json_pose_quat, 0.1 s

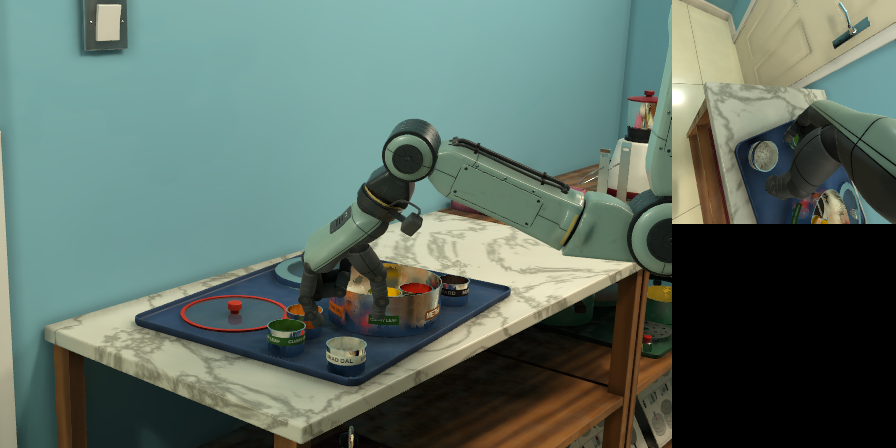R 460 232 92, 5 -31 -95, 74 65 -18, 44, tips 19 13 148, 20 99 150, 8 53 90, -14 48 80. Base. Camera -486 1218 566, 68 -69 -24, -71 -71 3
{"arm": {"position": [0.460, 0.232, 0.092], "rotation": [0.085, 0.397, 0.904, -0.135], "gripper": 0.044, "thumb": [0.019, 0.013, 0.148], "index": [0.020, 0.099, 0.150], "middle": [0.008, 0.053, 0.090], "ring": [-0.014, 0.048, 0.080]}, "base": [0.000, 0.000, 0.000]}

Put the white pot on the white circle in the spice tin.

{"arm": {"position": [0.459, 0.236, 0.086], "rotation": [0.082, 0.389, 0.908, -0.131], "thumb": [0.020, 0.013, 0.148], "ring": [-0.014, 0.049, 0.079]}}
